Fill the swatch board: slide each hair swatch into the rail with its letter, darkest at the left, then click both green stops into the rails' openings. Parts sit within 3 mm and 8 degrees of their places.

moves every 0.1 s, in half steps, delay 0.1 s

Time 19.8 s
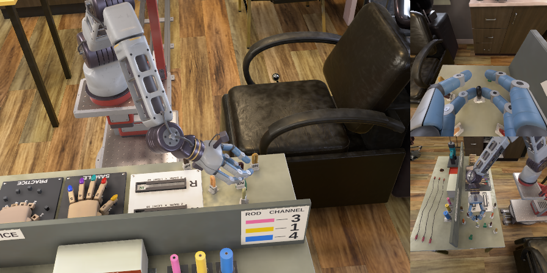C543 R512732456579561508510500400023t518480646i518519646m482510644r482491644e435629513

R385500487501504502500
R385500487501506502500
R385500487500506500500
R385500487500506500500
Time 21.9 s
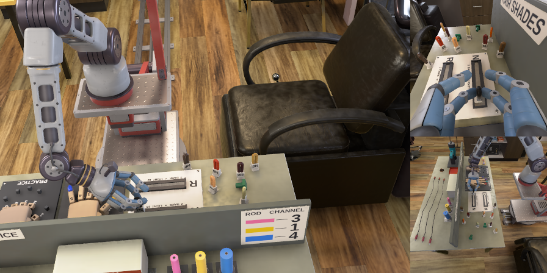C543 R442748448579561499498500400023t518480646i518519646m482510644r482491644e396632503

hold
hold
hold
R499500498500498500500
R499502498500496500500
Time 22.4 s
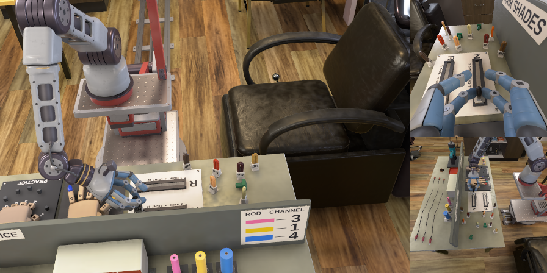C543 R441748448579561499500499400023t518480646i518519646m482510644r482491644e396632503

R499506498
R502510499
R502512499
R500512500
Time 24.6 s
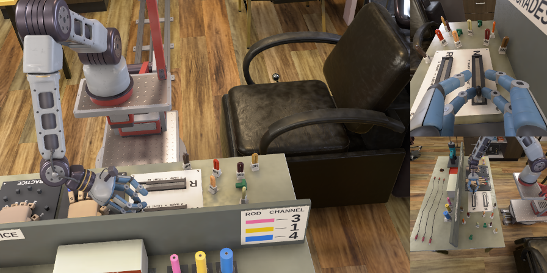C543 R441752448579562501501499400024t518480646i518520646m482512644r482489644e395635500

Rt500495500i500505500m500504500r500496500
Ri500505500m500510501r500489501
Rt500497500i500503500m500511501r500488501
Rm500509502r500490502
R496502501503504501500
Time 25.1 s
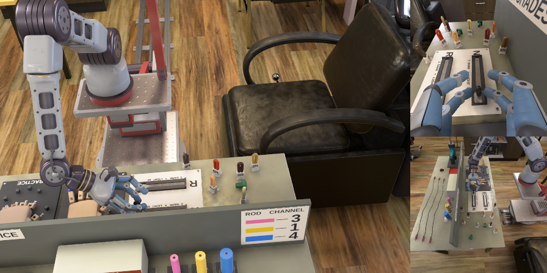C543 R441753448579561501501499400034t518475646i518525646m482519645r482481645e395636500

R487506505508514504500m500503501
R480512509513526506500
R480514509516534509500r500499500
R486514509517536511500
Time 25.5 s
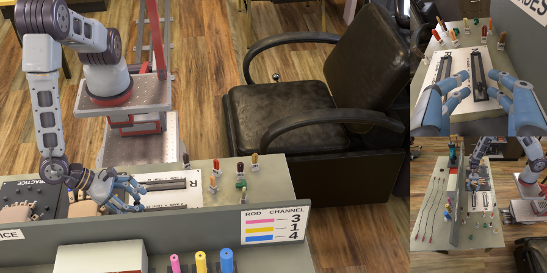C543 R438754448577563496492504400034t518475646i518525646m482524646r482476647e394634501

R493514509517536513500
R497514510517536513500
R503516508517536511500
R508514506514532510500
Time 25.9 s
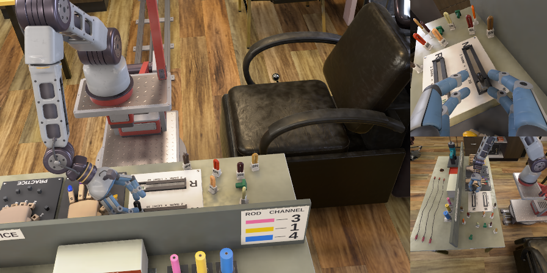C543 R436757450570570486467514407034t518475646i518525646m482525646r482475647e396630505

R514508504508518506500
R522502503
R532502502
R544500504500500500500
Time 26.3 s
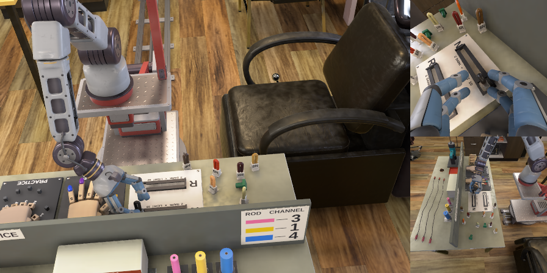C543 R439759450565574481453518414034t518475646i518525646m482525646r482475647e400629506

R554500504
R561500504
R566502502
R567502504
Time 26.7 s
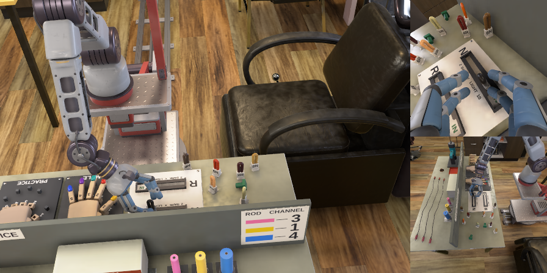C543 R449759451564574481453518414034t518475646i518525646m482525646r482475647e406629507

R567502504
R561500504
R554500503
R543500502500500500500
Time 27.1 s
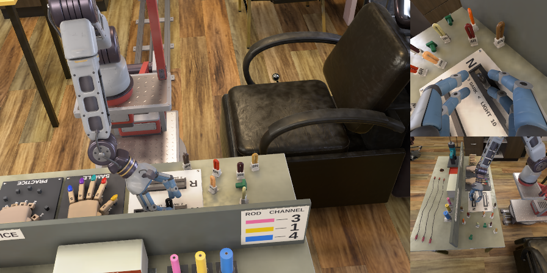C543 R463759452564574481453519414034t518475646i518525646m482525646r482475647e414629507

R532502500
R520500502
hold
hold
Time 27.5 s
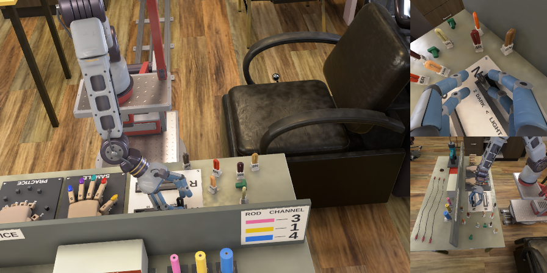C543 R469759452564574481453518414034t518475646i518525646m482525647r482475647e419629508

hold
R497484499t500502500i500498500m500499500r500503500
R494464500500498500500t500505500i500496500m500499500r500505500
R492440503498490501500
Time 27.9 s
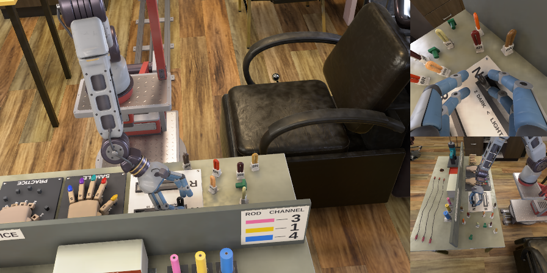C543 R470759452564574481453519414034t518475646i518525646m482526647r482475647e419629508

R495428510494480500500t500501500i500499500m500498500r500501500
R500434530491470499500t500505498i500492498m500489497r500509497
R504452554491466499500t500501500i500500501m500499500r500501500
R507474569491464499500i500499500m500497500
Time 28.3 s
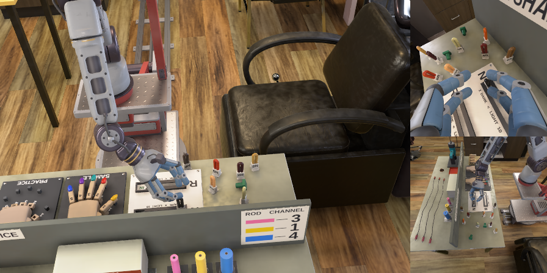C543 R469745455566573486464515408026t518479646i518521646m482523646r482480646e416621516

R507488576490464497500t500502500i500497500m500497500r500503500
R507498576490462497500t500499501i500500501m500499501r500498501
R506502578490462495500i500501500
R508504578490462495500
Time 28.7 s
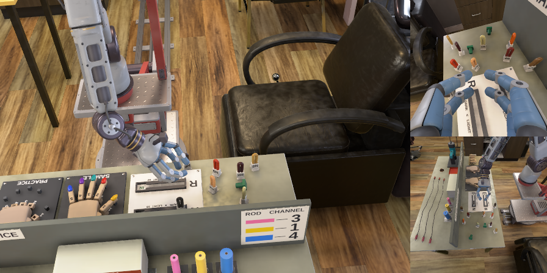C543 R470742470569572498488509401020t518482646i518518646m482519646r482483646e415618522

R507506576492464494500i500501500
R507508574492468496500
R503512569494474496500
R504510554497484497500
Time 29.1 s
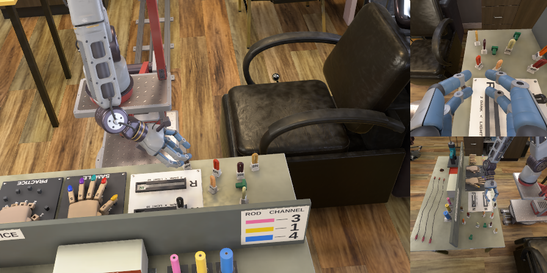C543 R472743486570570510513502401024t518480647i518520646m482520647r482480647e416616524

R502510535
R502504518500498500500
R500502506
hold
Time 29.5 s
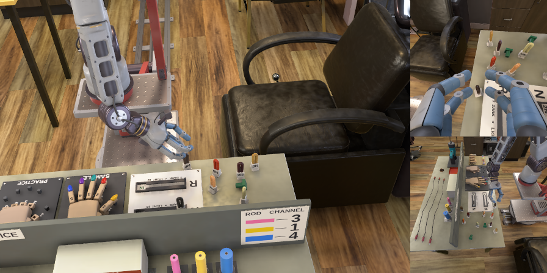C543 R472745494570569514520500402024t518480647i518520647m482520647r482480647e417616525

hold
hold
R506512500
R511524501
R511534502
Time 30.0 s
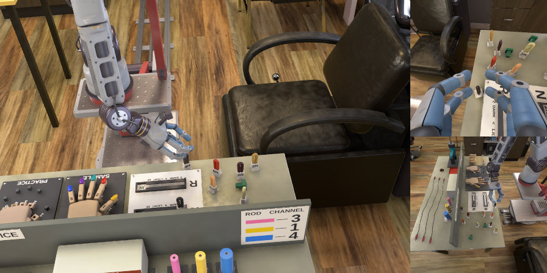C543 R473746494570569514520500402024t518480647i518520647m482520647r482480647e417616524

R509536501500502500500
R507534502
R504526501
R501514502
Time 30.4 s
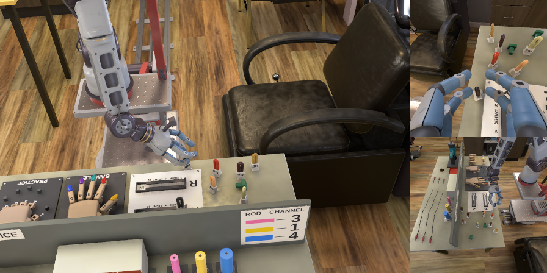C543 R475753495571569514519500402024t518480647i518520647m482520647r482480647e420621518

hold
R500500500
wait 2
Rm500488497r500511497
Rm500487496r500513496
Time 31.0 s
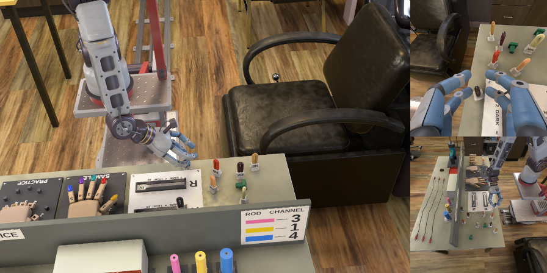C543 R475754495571569514519500402024t518480647i518520647m482520647r482480647e421622517

Rm500487496r500512496
Rm500489496r500511496
Rm500488495r500511495
Rr500512495
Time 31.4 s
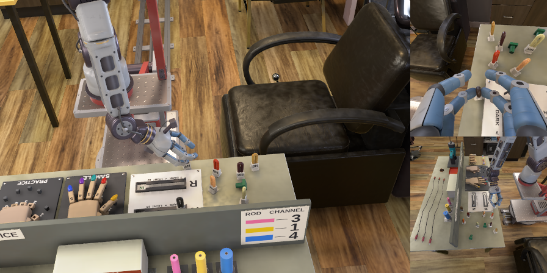C543 R475754495571569514519500402024t518480647i518520647m482510644r482490644e421622517

Rm500489495
hold
hold
R499482498
R496464495
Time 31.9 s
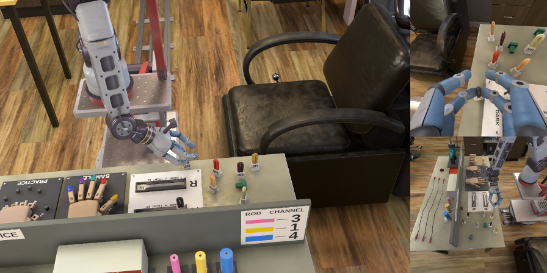C543 R475754495571569514519500402024t518480647i518520647m482509644r482490644e421622517

R484448478500502500500
R470450457500504500500
R454462435500508500500
R445480420500512500500
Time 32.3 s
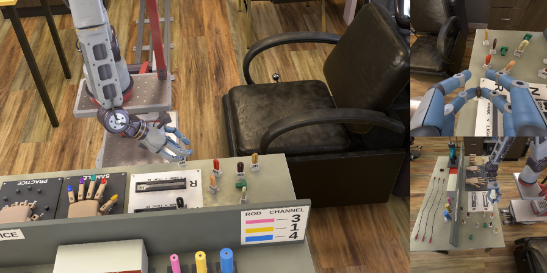C543 R471744489571569512518500402024t518480647i518520647m482509644r482490644e417617523

R438492412499514503500
R437496410499514503500
R437498410498514501500
R437502410500514500500
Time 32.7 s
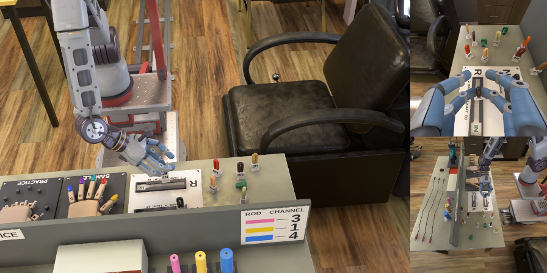C543 R458742471571570506508500400024t518480647i518520647m482509644r482490644e409618519

R437502410498514501500
R441506415498512501500
R449518427498510501500
R461530444501508502500
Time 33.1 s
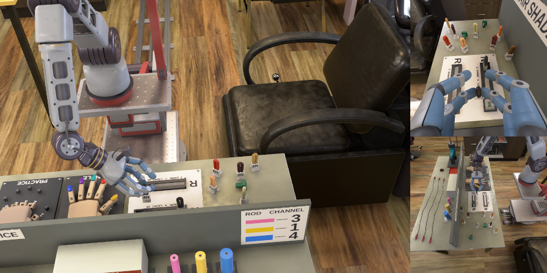C543 R445743453571570499500499400024t518480647i518520647m482509644r482490644e402623512

R478532467
R492528488
R497518499
hold
